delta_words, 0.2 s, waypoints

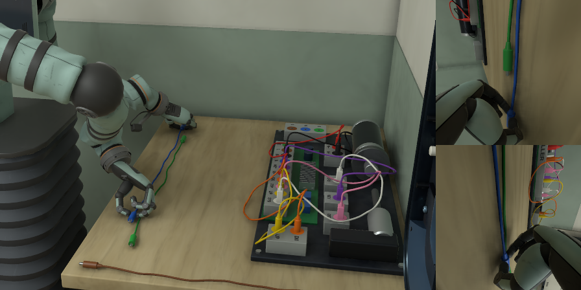R -167 640 1090, -11 72 -69, 99 0 -16, 3, tips 15 27 91, 15 50 93, 6 36 62. L -89 641 1580, 11 72 68, -99 0 16, 3, tips 15 -26 91, 15 -48 93, 6 -36 62. Base. Camera 1484, 0 40 92, 100 -1 0

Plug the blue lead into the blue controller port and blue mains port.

R tipaway 0 close 3t500503499i501494498m500500500 L up 2 tipaway 0 close 3t501488493i503511491m500500498 B500501500
